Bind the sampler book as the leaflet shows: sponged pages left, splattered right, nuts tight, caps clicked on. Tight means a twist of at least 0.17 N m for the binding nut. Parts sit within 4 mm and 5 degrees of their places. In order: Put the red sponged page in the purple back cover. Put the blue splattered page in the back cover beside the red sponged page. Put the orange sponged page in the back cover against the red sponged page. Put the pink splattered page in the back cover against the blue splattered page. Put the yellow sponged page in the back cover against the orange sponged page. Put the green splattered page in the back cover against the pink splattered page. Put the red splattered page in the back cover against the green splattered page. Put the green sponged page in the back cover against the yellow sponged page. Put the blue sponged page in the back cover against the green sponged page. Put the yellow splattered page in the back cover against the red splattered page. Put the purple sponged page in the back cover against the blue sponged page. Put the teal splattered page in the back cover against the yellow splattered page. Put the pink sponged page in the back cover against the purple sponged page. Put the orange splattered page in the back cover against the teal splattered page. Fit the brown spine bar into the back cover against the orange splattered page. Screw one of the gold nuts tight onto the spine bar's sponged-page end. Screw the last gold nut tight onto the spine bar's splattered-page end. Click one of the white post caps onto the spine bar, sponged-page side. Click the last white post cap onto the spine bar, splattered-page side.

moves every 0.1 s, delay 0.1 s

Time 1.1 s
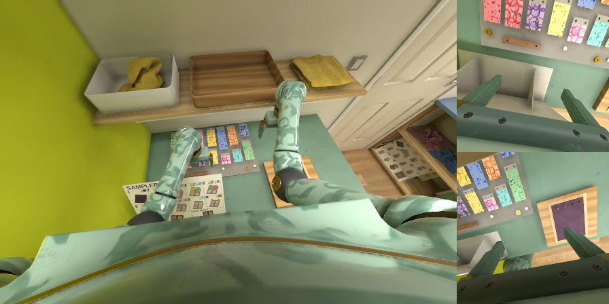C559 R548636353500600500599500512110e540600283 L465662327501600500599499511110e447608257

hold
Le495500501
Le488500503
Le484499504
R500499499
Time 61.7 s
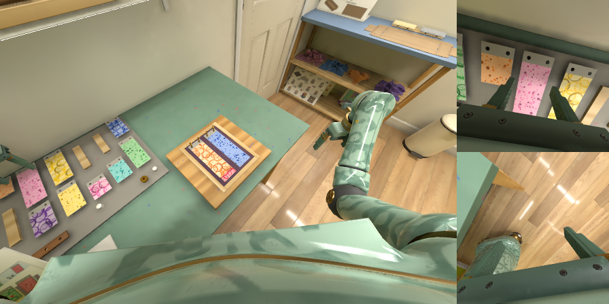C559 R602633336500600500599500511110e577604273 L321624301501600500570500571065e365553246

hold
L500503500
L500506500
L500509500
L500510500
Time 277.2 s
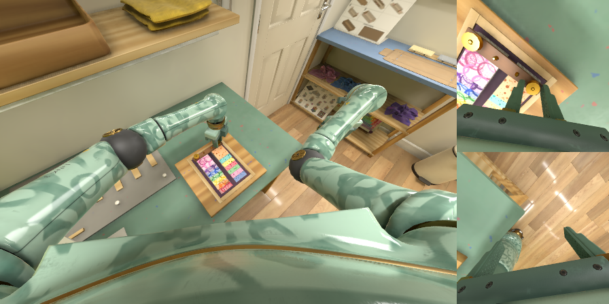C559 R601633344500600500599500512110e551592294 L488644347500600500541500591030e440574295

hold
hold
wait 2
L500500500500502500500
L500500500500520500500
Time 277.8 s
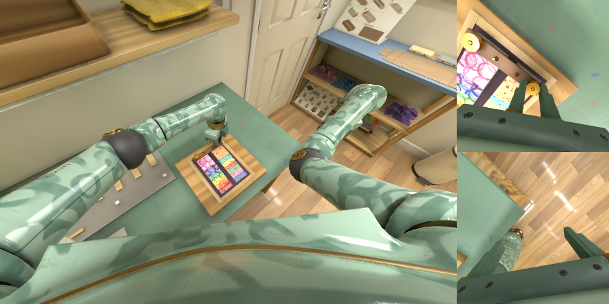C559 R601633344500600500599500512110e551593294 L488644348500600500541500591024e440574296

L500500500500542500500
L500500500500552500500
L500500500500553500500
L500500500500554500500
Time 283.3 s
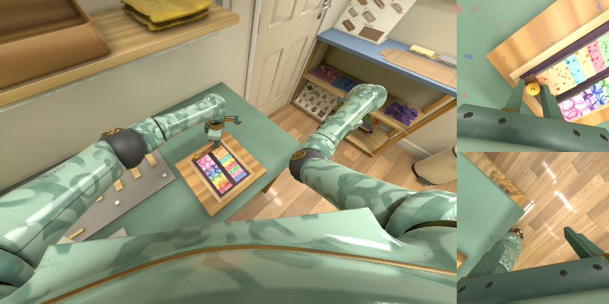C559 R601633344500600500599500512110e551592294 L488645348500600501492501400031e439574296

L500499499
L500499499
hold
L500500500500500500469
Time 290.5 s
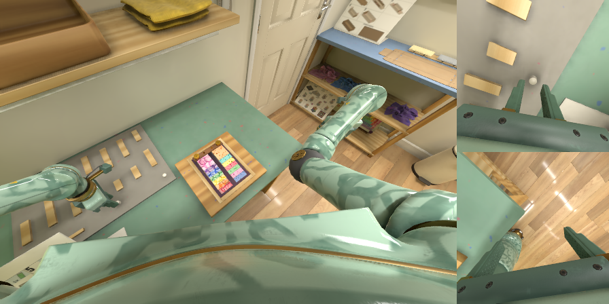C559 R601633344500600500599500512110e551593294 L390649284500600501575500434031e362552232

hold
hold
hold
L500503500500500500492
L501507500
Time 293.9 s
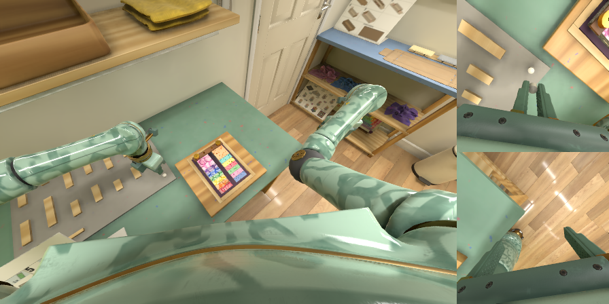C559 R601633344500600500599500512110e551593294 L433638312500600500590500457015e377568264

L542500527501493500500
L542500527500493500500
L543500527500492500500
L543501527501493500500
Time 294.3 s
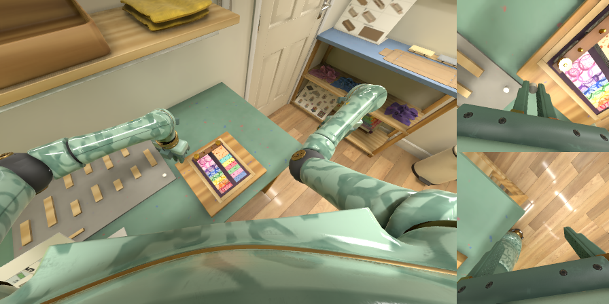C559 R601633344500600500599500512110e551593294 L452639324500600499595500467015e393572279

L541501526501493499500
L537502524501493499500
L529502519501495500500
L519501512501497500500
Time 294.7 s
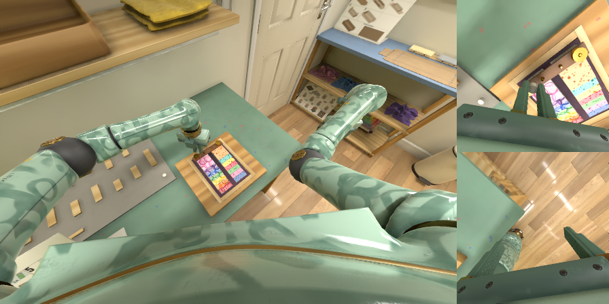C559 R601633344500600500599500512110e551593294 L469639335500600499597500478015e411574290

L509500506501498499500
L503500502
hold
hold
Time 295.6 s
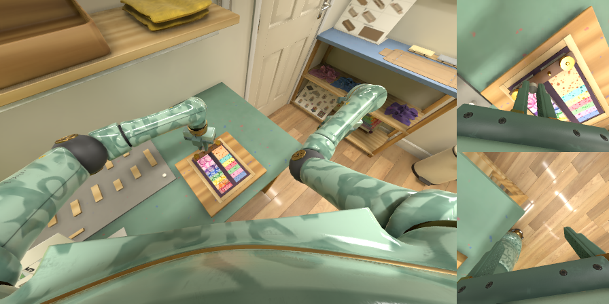C559 R601633344500600500599500512110e551592294 L473640337501600500598499480015e417574292

L499503496
L500503498
L500503499
L500503500
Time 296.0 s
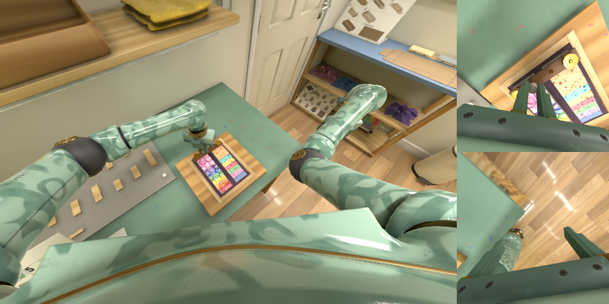C559 R601633344500600500599500512110e551592294 L473642336501600500598499480015e416575291

L500504500
L500505500
L500505499
L500505499
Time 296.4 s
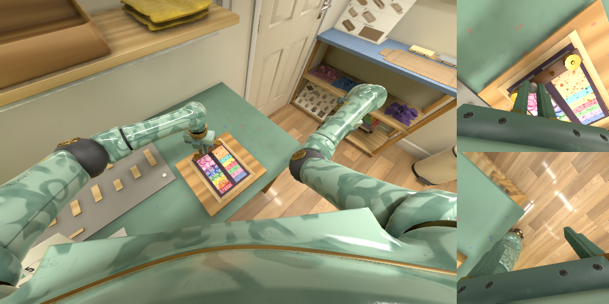C559 R601633344500600500599500512110e551592294 L473644336501600500598499480015e417576291

L500506500
L500507500
L500499500
hold
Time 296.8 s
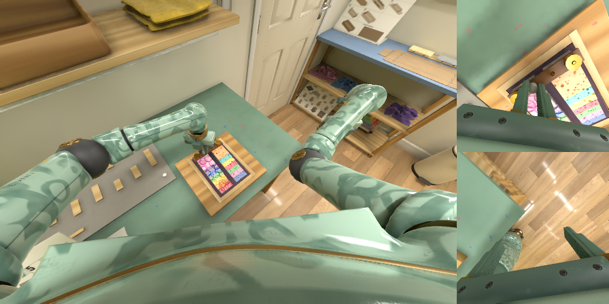C559 R601633344500600500599500512110e551593294 L473644336500600500598500480015e417576291

hold
hold
hold
hold
L500499500500500500510
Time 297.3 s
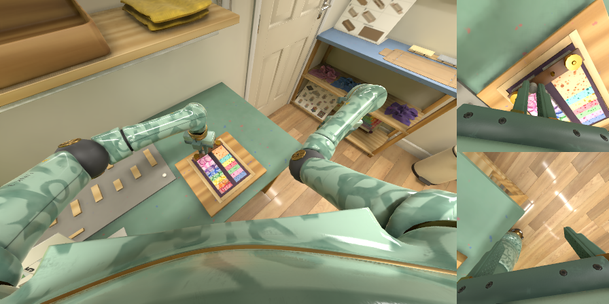C559 R601633344500600500599500512110e551592294 L473644336501600500598499480015e417576290

L500499500500500501507
hold
L500500499500500500500
L500499499
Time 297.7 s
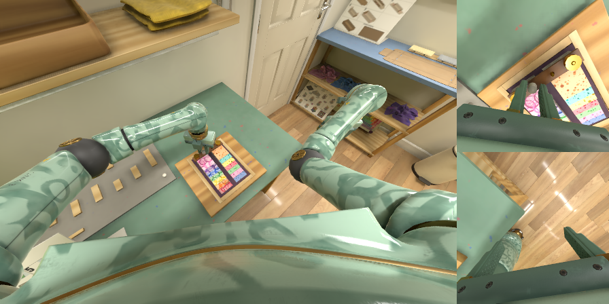C559 R601633344500600500599500512110e551592294 L473644336500600500598500480022e417576291

L499493499
L497489498
L492490495
L485493492
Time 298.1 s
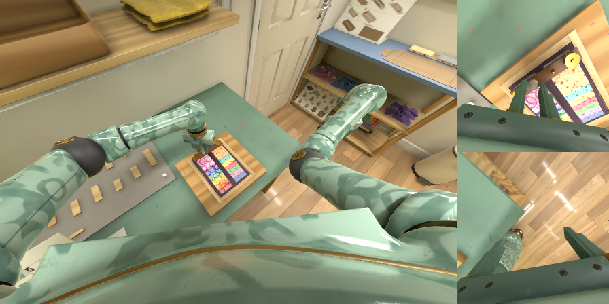C559 R601633344500600500599500512110e551592294 L472641335500600500598500480022e416575291

L473497486
L463499480
L457499476
L454501475
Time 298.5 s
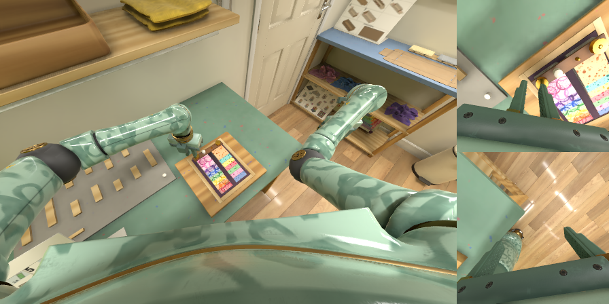C559 R601633344500600500599500512110e551592294 L461640330500600500598500480022e404574286

L454507475
L457513476
L461517479
L467518483
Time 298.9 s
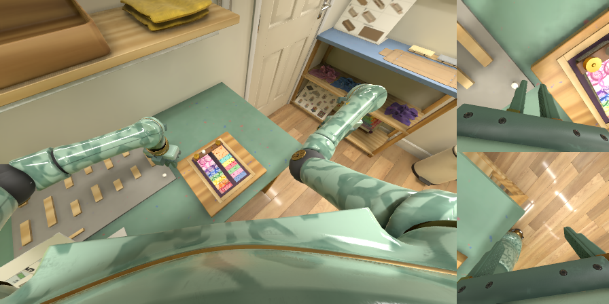C559 R601633344500600500599500512110e551592294 L439644318500600500598500480022e387573273

L477514487500500501500
L487509492
L495504497
L498501499
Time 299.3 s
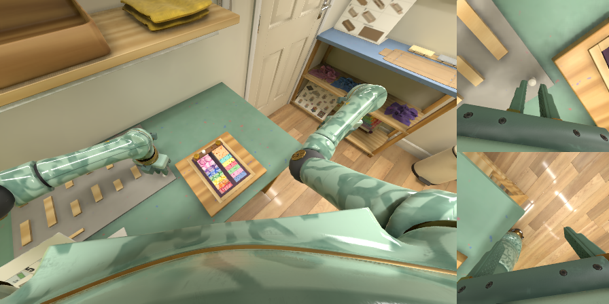C559 R601633344500600500599500512110e551592294 L431649314499600500598501480022e381573265

hold
hold
L500503499
L501507499
L501508500
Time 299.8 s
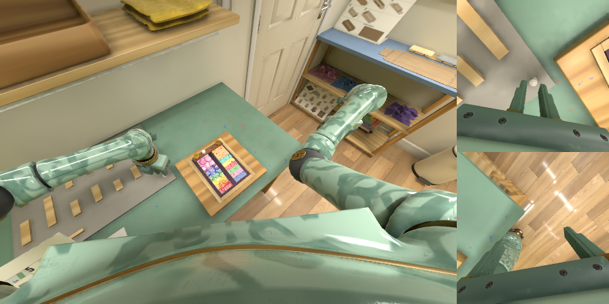C559 R601633344500600500599500512110e551592294 L430650314499600500598501480022e381573265

L500508500
L500508499
L500507499
L500506500
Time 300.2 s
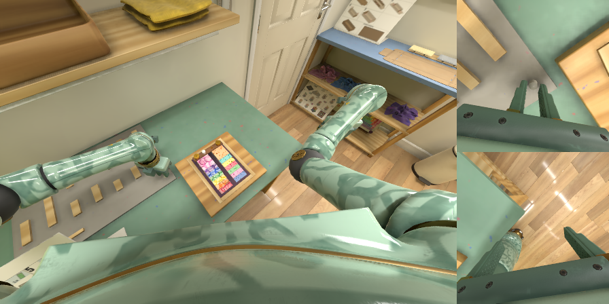C559 R601633344500600500599500512110e551593294 L430654313499600500598501480022e382575265

L500505500
L500503500
hold
hold
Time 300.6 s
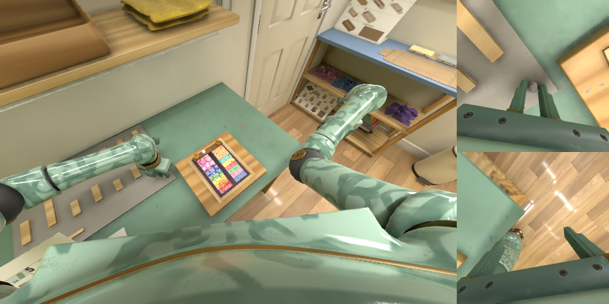C559 R601633344500600500599500512110e551593294 L430656314499600500598501480022e383576265

L500499499500500500478
hold
L500500500
hold
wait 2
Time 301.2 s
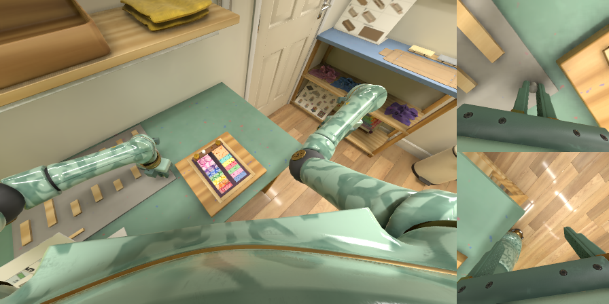C559 R601633344500600500599500512110e551592294 L430656314499600500598501480015e383576265

L500498499
L500493499
L500486500
L501475500
L502466500
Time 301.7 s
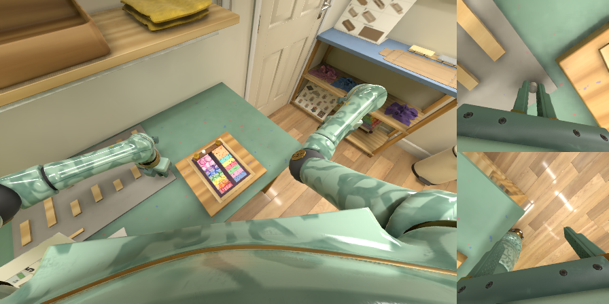C559 R601633344500600500599500512110e551593294 L430654313499600500598501480015e382575264

L505469503
L511476507
L521486513
L531494518
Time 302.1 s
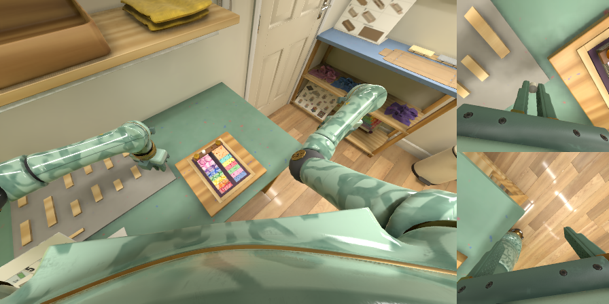C559 R601633344500600500599500512110e551593294 L433640315499600500598501480015e380570267

L539497523
L543498526
L545498527
L545499527501500499500
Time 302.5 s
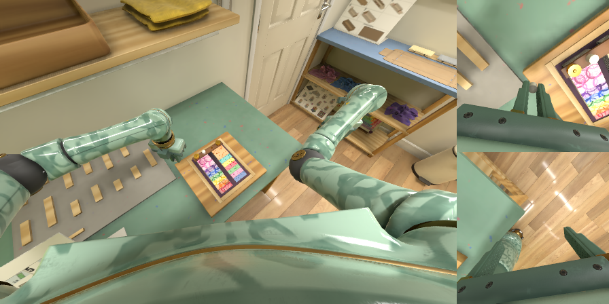C559 R601633344500600500599500512110e551593294 L449639325499600499598501480015e393572280

L545500528
L545501527
L542502525
L537502522
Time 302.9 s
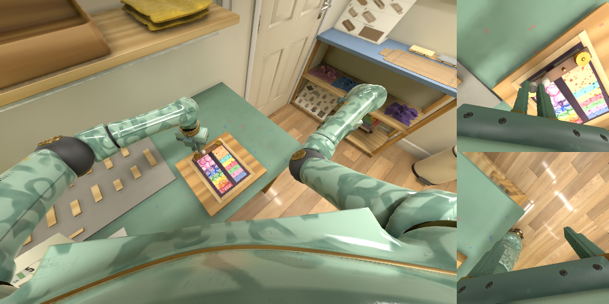C559 R601633344500600500599500512110e551593294 L469639337500600499598500480015e413573291

L526501516
L515501510
L507500505
hold
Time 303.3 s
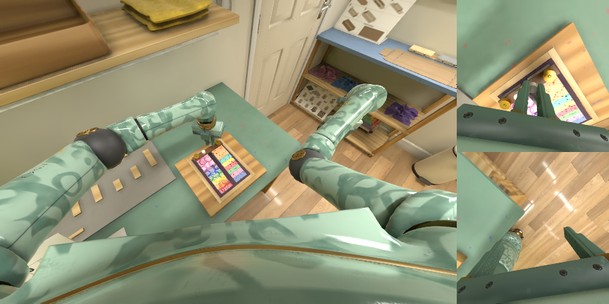C559 R601633344500600500599500512110e551593294 L481640344500600500598500480015e428573295

hold
hold
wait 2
L500501499
L500501498
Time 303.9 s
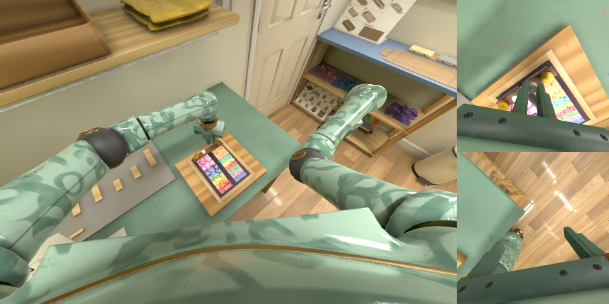C559 R601633344500600500599500512110e551592294 L481640344500600500598500480015e429573295

L499501496
L498502495
L499502495
L500501497
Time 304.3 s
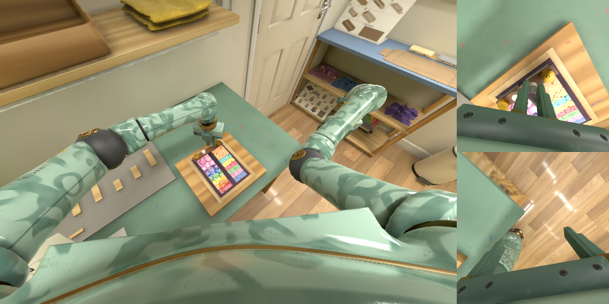C559 R601633344500600500599500512110e551592294 L481640343500600500598500480015e427573295

L499502498
L499503499
L500503499
L500504500
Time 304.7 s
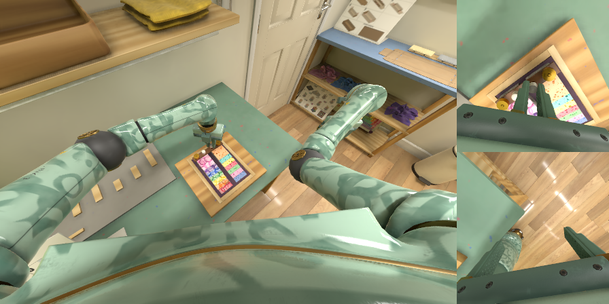C559 R601633344500600500599500512110e551592294 L481641342500600500598500480015e427574294

L500505500
L500505499
L500505499
L500505500
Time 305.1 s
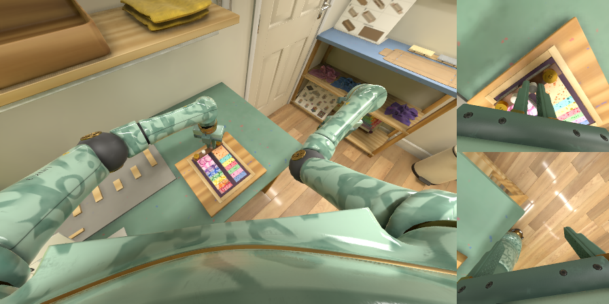C559 R601633344500600500599500512110e551592294 L481644342500600500598500480015e428575294

L500506500
L500508500
L500500500
hold
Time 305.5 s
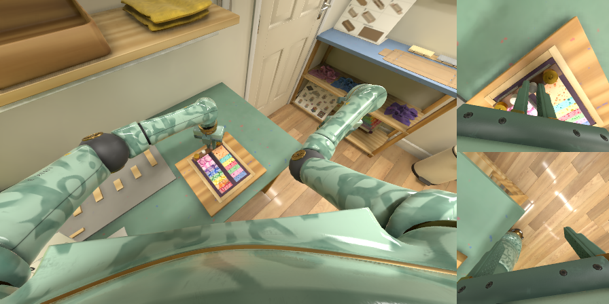C559 R601633344500600500599500512110e551593294 L481644343500600500598500480015e428575294

hold
hold
hold
hold
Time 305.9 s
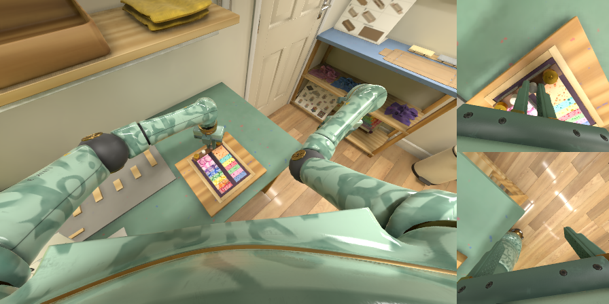C559 R601633344500600500599500512110e551593294 L481644342500600500598500480015e428575294

L500500500500500500535
hold
hold
hold
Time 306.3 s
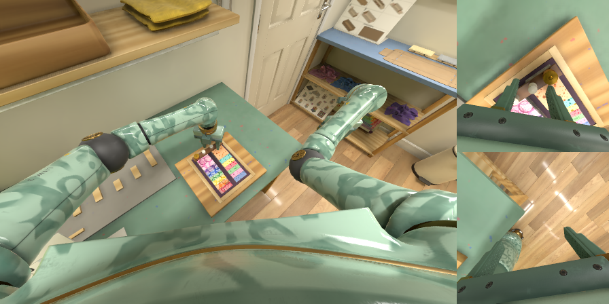C559 R601633344500600500599500512110e551592294 L481644342500600500598500480050e428575294

L500498499
L500492499
L500485498
L503476493
L506470486
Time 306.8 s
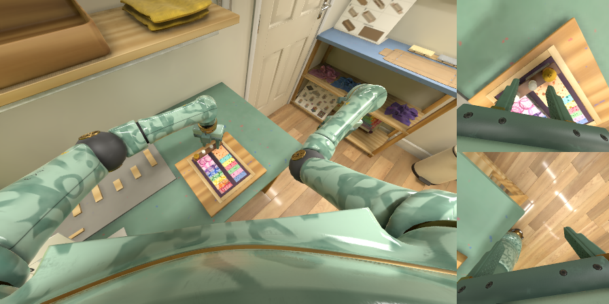C559 R601633344500600500599500512110e551592294 L481641342500600500598500480050e427574294

L512471473
L516477461
L518479455
L519480454
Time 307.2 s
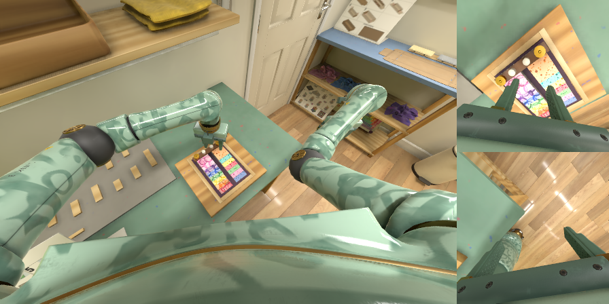C559 R601633344500600500599500512110e551592294 L486629331500600501598500480050e422570295

L518481457
L516484462
L511489473
L507493483
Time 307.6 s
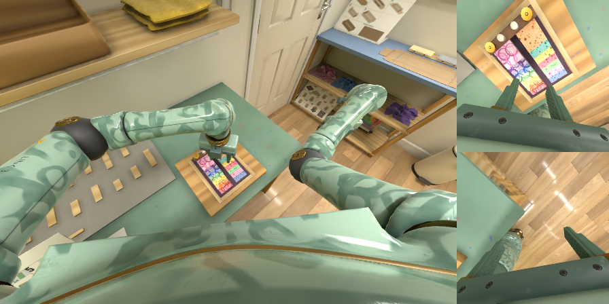C559 R601633344500600500599500512110e551592294 L493621313500600501598500480050e422566297

L503496492
hold
hold
hold
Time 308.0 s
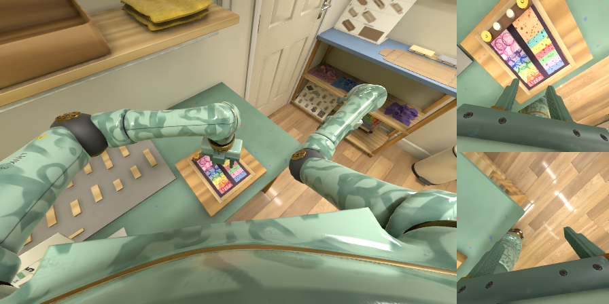C559 R601633344500600500599500512110e551592294 L495619309500600500598500480050e422564298

hold
hold
hold
hold
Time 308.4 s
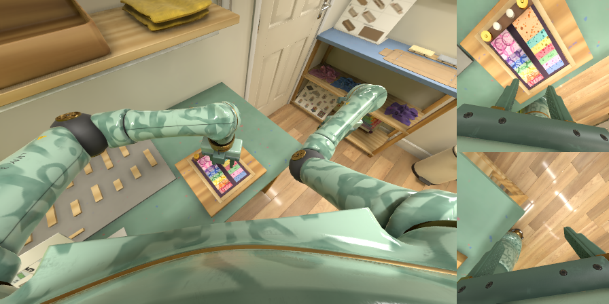C559 R601633344500600500599500512110e551592294 L495619309500600500598500480050e423564298

hold
hold
hold
hold
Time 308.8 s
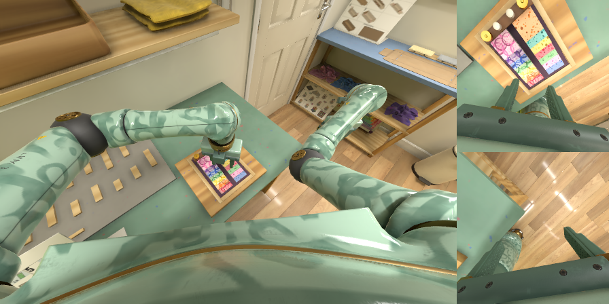C559 R601633344500600500599500512110e551592294 L495619309500600500598500480050e423564298

done
